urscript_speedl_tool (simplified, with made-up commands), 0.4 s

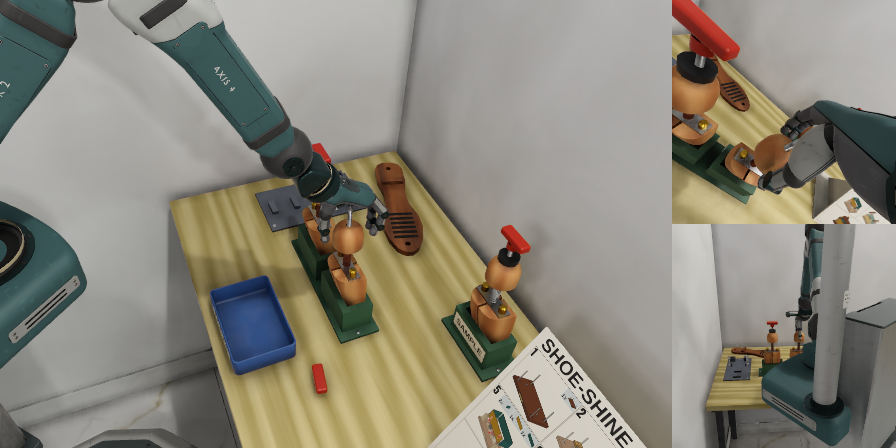R 48 701 712, 0 100 0, 94 0 35, 71, tips 15 4 125, 21 89 126, 4 89 125. Base. Camera 1687, 3 69 72, 100 -4 0

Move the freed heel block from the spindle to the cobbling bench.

speedl(in_tool([-0.001, 0.001, 0.004, 0.00, 0.00, 0.00]), a=5)
rq_move(99)
set_thumb([0.000, 0.020, 0.000])
set_index([0.000, -0.020, 0.000])
set_middle([0.000, -0.023, 0.000])
set_base([0.000, 0.000, 0.000])
